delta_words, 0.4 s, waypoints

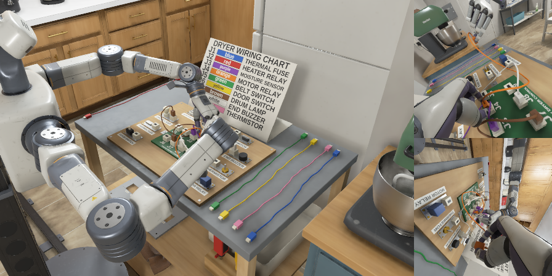R 49 633 891, 55 65 53, -70 1 71, 5, tips 16 32 124, 16 59 125, 7 45 65, -10 42 58, -22 41 53. L -30 733 1083, -10 97 -20, -68 8 73, 1, tips 16 -37 124, 15 -61 125, 6 -45 63, -10 -43 56, -22 -42 51. Base. Camera 789, -1 57 82, 100 2 0

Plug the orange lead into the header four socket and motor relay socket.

R right 1 down 1 tipaway 0 close 5t501506498i501493498m500500500r500500500l500500500 L right 1 near 1 tipaway 3 ccw 2 tipleft 2 open 7t500505500i500495500m500500500r500500500l500500500 B500500500
